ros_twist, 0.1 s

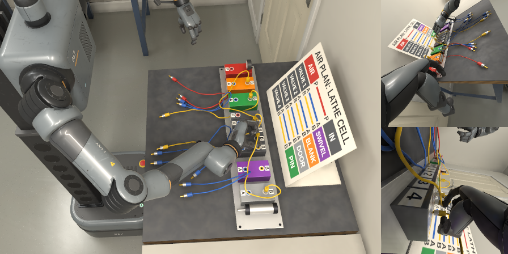R 670 -104 79, 88 20 -42, -8 96 27, 12, tips 17 26 107, 26 66 109, 6 44 75, -13 40 66. L 440 354 124, 1 1 -100, -57 82 0, 39, tips 17 -8 116, 27 -84 117, 6 -44 75, -13 -40 66. Base. Camera 452 -737 1137, -2 54 -84, 100 -4 -5

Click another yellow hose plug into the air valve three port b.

right_twist: {linear: {x: 0.000, y: 0.000, z: 0.000}, angular: {x: 0.00, y: 0.00, z: 0.00}}
right_gripper: {position: 0.012}
right_thumb: {thumb_x: 0.000, thumb_y: 0.000, thumb_z: 0.000}
right_index: {index_x: 0.000, index_y: 0.000, index_z: 0.000}
right_middle: {middle_x: 0.000, middle_y: 0.000, middle_z: 0.000}
right_ring: {ring_x: 0.000, ring_y: 0.000, ring_z: 0.000}
left_twist: {linear: {x: 0.000, y: 0.000, z: 0.000}, angular: {x: 0.00, y: 0.00, z: 0.00}}
left_gripper: {position: 0.040}
left_thumb: {thumb_x: 0.000, thumb_y: 0.000, thumb_z: 0.000}
left_index: {index_x: 0.000, index_y: 0.000, index_z: 0.000}
left_middle: {middle_x: 0.000, middle_y: 0.000, middle_z: 0.000}
left_ring: {ring_x: 0.000, ring_y: 0.000, ring_z: 0.000}
cmd_vel: {linear: {x: 0.000, y: 0.000}, angular: {z: 0.00}}
